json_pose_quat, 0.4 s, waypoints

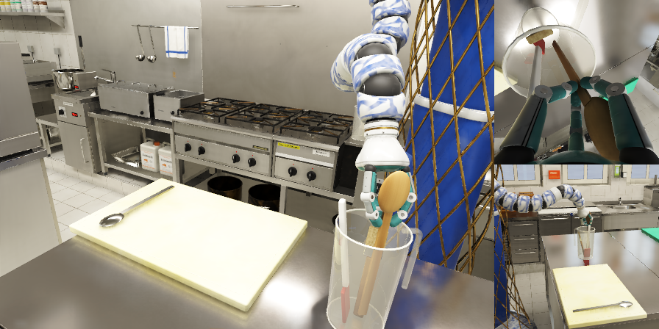R 523 475 267, 11 44 -89, 12 88 45, 10, tips 0 -7 145, 15 7 146, -15 7 146. Camera 916 907 585, -27 -89 -38, -96 28 3
{"arm": {"position": [0.523, 0.475, 0.267], "rotation": [0.042, 0.073, 0.969, 0.231], "gripper": 0.010, "thumb": [0.000, -0.007, 0.145], "index": [0.015, 0.007, 0.146], "middle": [-0.015, 0.007, 0.146]}}

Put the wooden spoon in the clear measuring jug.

{"arm": {"position": [0.527, 0.479, 0.227], "rotation": [0.041, 0.079, 0.969, 0.231], "gripper": 0.006, "index": [0.012, 0.007, 0.145], "middle": [-0.012, 0.007, 0.145]}}
